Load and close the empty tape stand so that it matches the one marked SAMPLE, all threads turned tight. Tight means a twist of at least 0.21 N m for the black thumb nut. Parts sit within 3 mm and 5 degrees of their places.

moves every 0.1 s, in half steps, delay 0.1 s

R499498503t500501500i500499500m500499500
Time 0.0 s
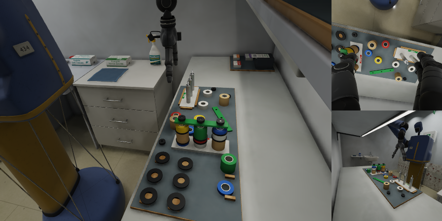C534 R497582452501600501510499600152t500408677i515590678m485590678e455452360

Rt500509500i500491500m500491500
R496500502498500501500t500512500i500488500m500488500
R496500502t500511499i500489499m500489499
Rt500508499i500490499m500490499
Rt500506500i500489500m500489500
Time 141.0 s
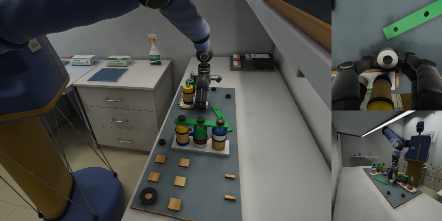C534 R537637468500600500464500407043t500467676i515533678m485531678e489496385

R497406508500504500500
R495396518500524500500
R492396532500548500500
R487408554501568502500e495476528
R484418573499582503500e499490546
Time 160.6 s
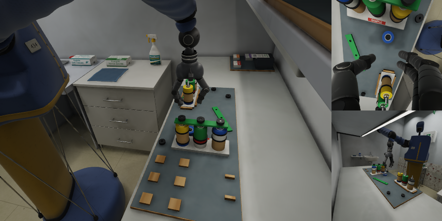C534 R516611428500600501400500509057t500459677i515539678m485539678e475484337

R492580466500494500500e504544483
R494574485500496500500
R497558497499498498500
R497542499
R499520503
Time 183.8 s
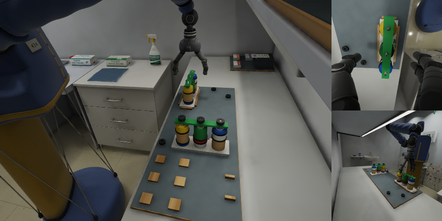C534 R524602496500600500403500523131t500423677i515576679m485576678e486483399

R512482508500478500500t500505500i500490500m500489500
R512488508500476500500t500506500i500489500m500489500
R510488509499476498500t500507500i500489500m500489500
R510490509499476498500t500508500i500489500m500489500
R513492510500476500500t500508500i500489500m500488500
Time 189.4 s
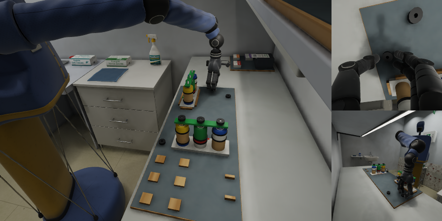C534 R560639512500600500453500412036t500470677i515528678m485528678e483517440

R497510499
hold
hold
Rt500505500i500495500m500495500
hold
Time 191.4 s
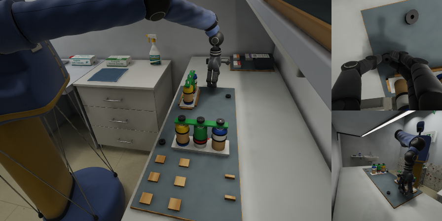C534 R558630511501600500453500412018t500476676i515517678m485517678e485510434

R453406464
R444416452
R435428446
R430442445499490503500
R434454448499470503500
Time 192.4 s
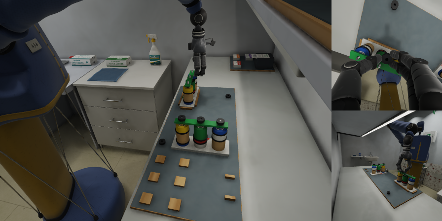C534 R532603489501600500518500402018t500476676i515517678m485517678e484477399

R459482466499398503500
R460484468501400502500
R458488468501400502500
R461498471498418501500
R468510477498452501500
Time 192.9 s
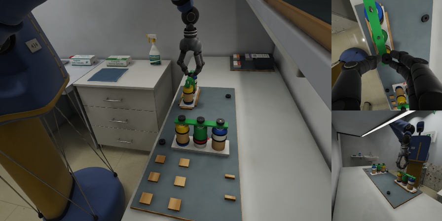C534 R520600479501600500592499461018t500476676i515517678m485517678e478461392

R479514487501482502500e501500493
R490508493501496502500
hold
hold
hold
hold
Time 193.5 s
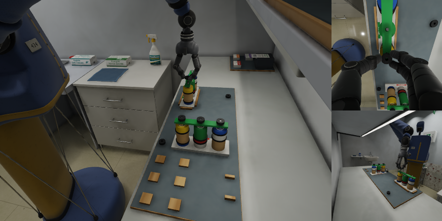C534 R517602477500600500595500468018t500476676i515517678m485517678e477460391

R499498503
hold
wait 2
R499506503
R501514502500504500500t500513496i500489496m500488495
R500512500500522500500
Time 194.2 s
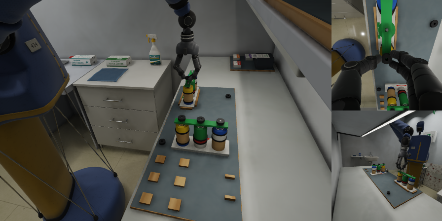C534 R518604477500600500594500467018t500476676i515517678m485517678e478462392

R498506501499540498500
R496504502499548498500
R496504502500550500500
R498502501500552500500
R498500501499548498500
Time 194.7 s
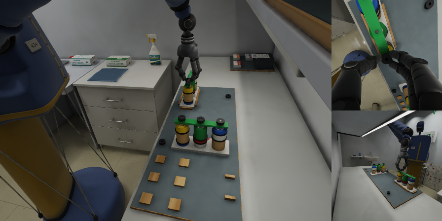C534 R518606477500600500572500431018t500476677i515516678m485516677e481468388

R496498502499530498500
R496498502
hold
hold
R498502501t500516494i500488495m500487495
R498506501500506500500t500517494
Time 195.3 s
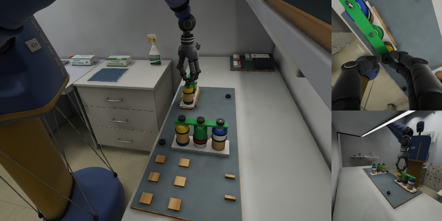C534 R518606477501600500562500422018t500476677i515516678m485516677e481469388

R496506502500542500500
R496502502500580500500e512534488
R496502500500598500500
R496502500500602500500
R496502500498602501500
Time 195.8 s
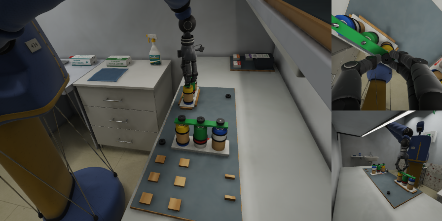C534 R518607477500600500519500402018t500476676i515516677m485516677e483474385

R496502500497602499500e512538493
R496502500497602499500
R494502501499602498500
R495502498500602500500e510538487
R493502499500602500500
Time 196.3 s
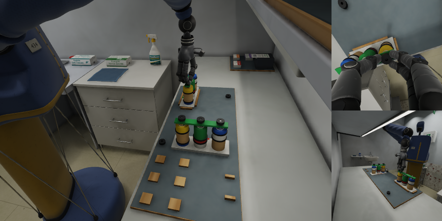C534 R518607477501600500425501434018t500476677i515516677m485516677e486485379

R494502501497602499500
R494502501498600501500
R494502501498598501500e508536494
R493502499498598501500
R491502500497598499500e506530499
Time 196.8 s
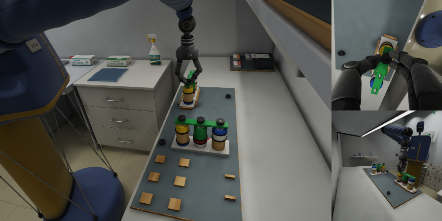C534 R518607477500600500402500519018t500476677i515515677m485516677e488494377

R492502501497598499500e505530498
R492502501500598500500e505530498
R492502501500598500500
R492502501498596501500
R492502501498594501500e503518503
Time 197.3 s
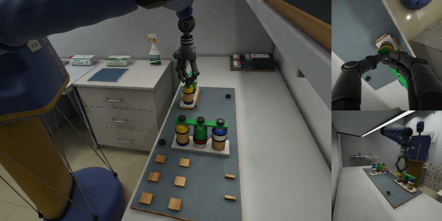C534 R518607477501600500447500585018t500476677i515515677m485516677e489499376

R492502501500592500500e499492503
R492502501500592500500e500498504
R492502501498594501500e503520503
R495502502498596501500e502510505
R495502502500594500500e500494504
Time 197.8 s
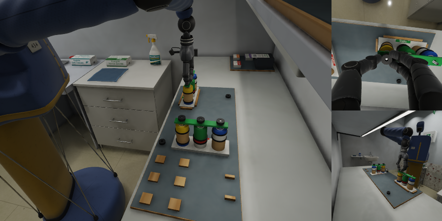C534 R518607477501600500530500596017t500477676i515516677m485517677e489500376

R493502503500590500500
R493502503500592500500e504524498
R495502502500596500500e504528500
R495502502498582501500
R495502502498546501500
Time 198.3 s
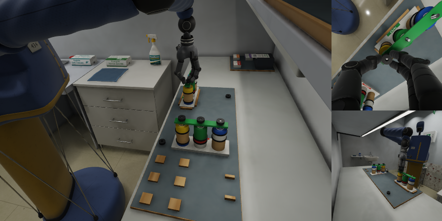C534 R518607477501600500592499539017t500477676i515516677m485518677e489501376

hold
hold
R494502501t500513495i500490496m500487495e499496498
R495502498500498500500t500506498i500496498m500494498e497486499
R495500498500496500500t500499500i500501500m500501500e497482503
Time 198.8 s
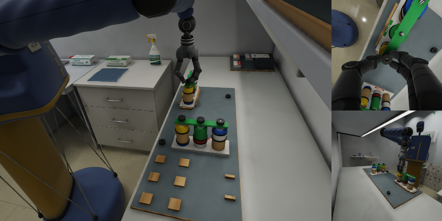C534 R518607477500600500598500520018t500477676i515517677m485518677e489501376

R495500498500488500500t500498500i500501500m500502500e497480503
R497500497501454502500t500497500i500502500m500502500
R497498497501420502500t500497500i500502500m500502500e496476506
R497496499500404500500m500502500
R498496501500400500500t500501500m500502500
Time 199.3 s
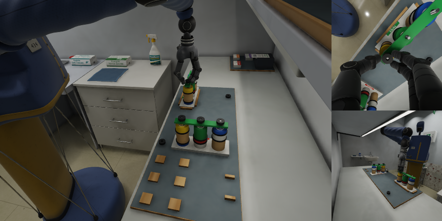C534 R518607476500600500587500550025t500474676i515522678m485521678e489495377

R500496500501402502500t500501500i500498499e496478511
R501496502501402502500i500497499
R501498502500402500500e495474513
R500496500500402500500i500497499
R498496501500402500500i500497499e493472510
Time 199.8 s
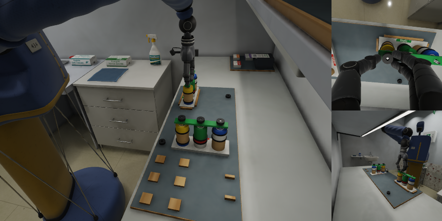C534 R519607476500600500503500600026t500474676i515522678m485522678e487486380

R501498502500404500500
R501496502500410500500i500496499
R499498503501414502500i500496499
R499498503500412500500
R499498503500406500500i500495499
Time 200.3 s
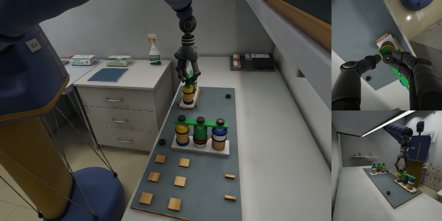C534 R519607476500600500427500568026t500474676i515522677m485523678e485480383

R499496503500402500500
R499496503500400500500m500499500
R499496503500398500500e489468520
R500496504501398502500
R500496504501398502500
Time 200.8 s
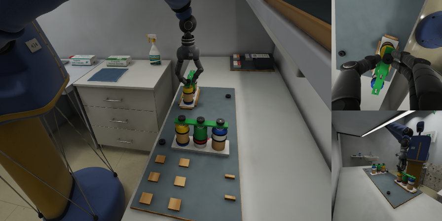C534 R519607477500600500400500492025t500474676i515521677m485523678e483473386

R499498503502398499500i500496498e486466523
R497496503502398499500
R497496503500396500500
R497496503500396500500m500499499
R496496502500398500500e482466530
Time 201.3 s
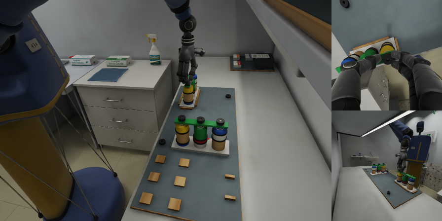C534 R519607477500600500458500409024t500474676i515519676m485523678e478461394

R496496502500398500500i500498500m500498499
R495496502500398500500i500499500
R495496502501396502500i500502501
R497496499501394502500e479470537
R497498499500392500500m500500501
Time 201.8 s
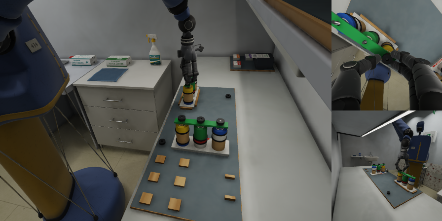C534 R518607477500600500550500413024t500474676i515519677m485521677e472451403

R496496500500396500500i500501500
R496498500500410500500m500501500
R497498499500448500500
R498498501
hold
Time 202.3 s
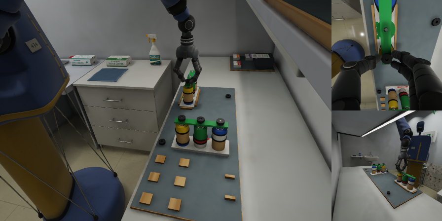C534 R518607477500600500595499469025t500474677i515520677m485522677e468446410

hold
Ri500498501m500497501e509512492
hold
R497498499500502500500i500497501m500496501e511514491
Ri500496500m500495500
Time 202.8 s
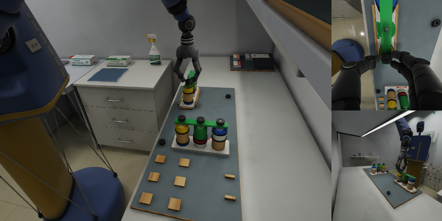C534 R518607477500600500595500468024t500474677i515519678m485520678e468447409

R496498502500504500500i500500501m500494500
R497498503500514500500i500499500m500499500
R497498503500548500500t500507498i500495498m500495498
R497500503500586500500t500513496i500489496m500490496
R499500503500604500500t500517494i500486495m500485494
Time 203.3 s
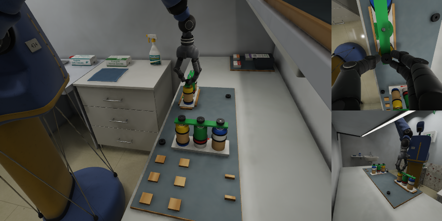C534 R518607477500600500584500445020t500475676i515517678m485518679e472451403

R499498503499608498500m500485494e526542469
R500498504499606498500t500516494m500485494
R500498504499604498500
R502498504500604500500t500516494e524542474
R502498504500602500500
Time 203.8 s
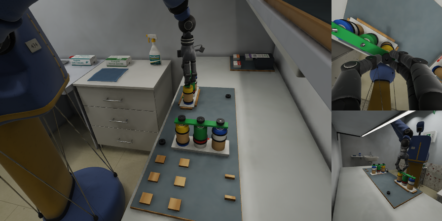C534 R518607477500600500501500400018t500476676i515516678m485517678e478461394

R502500504499602498500
R502498504499602498500
R503500503499604498500e517542479
R503500503499604498500
R503498501499602498500
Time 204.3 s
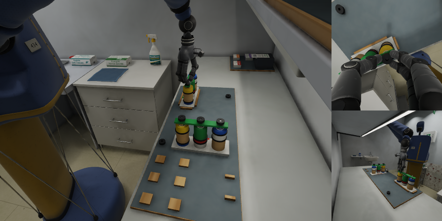C534 R518607477500600500419500442018t500477676i515517678m485518678e482471388

R503500501499602498500e515540478
R500500500499604498500i500486495m500484494
R502500499499602498500e512538482
R502500499499600498500
R500500500499600498500
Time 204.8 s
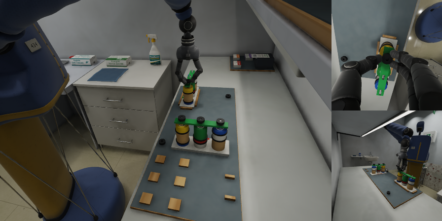C534 R519607477500600500405500532018t500477676i515517678m485518678e485481382

R499500498499600498500e510536487
R499500498499598498500
R499500498499598498500
R499500498499598498500e508532492
R497500499497600499500
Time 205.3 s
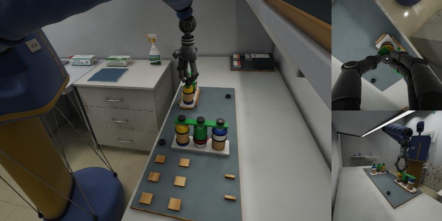C534 R518607477500600500468500595018t500477676i515517678m485518678e487489378

R497500499497600499500
R497500499497598499500e507530495
R495500498499598498500
R496502500499598498500t500514495i500485494
R496500500498598501500e505530498
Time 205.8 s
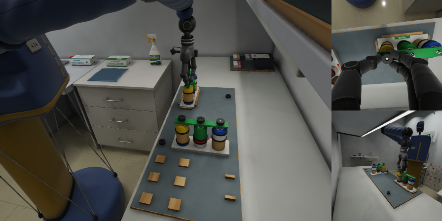C534 R518607477501600501556499583018t500477676i515517678m485518678e489497376

R496500500498598501500
R494502501497598499500
R494502501497570499500e503520503
R494500501498530501500
hold
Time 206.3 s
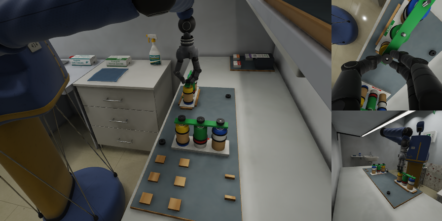C534 R518607477501600500597499523018t500477676i515517678m485517678e490502376

hold
Rt500510497i500490497m500490497e500496504
R494500501500496500500t500502499i500498499m500498499e498486505
R494500501500494500500t500499500i500501500m500501500e497480503
R496500500500486500500t500497500i500502500m500502500e497478508
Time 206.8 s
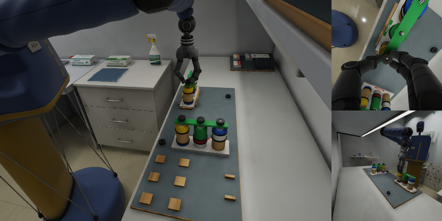C534 R518607477501600500598499521020t500476676i515518678m485519679e489498376

R497500499498454501500t500496500i500502500m500502500
R497498499499420503500i500502500e496478506
R497498499501404502500t500501500m500502500
R500496500500400500500i500499499m500501499e495474509
R498496501500402500500
